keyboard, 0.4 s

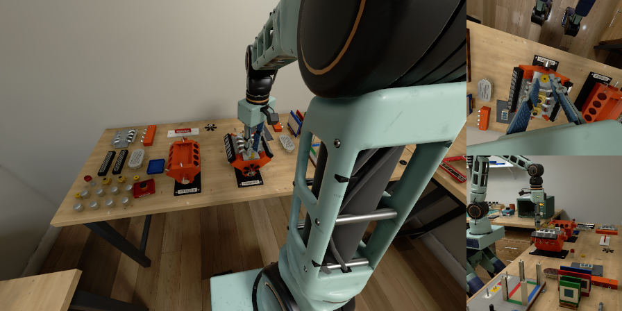R 66 418 451, 0 100 -1, -76 0 -65, 27. Base. Camera 1392, 0 71 70, 100 0 0

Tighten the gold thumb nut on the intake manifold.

> a1 r3 q48 j1
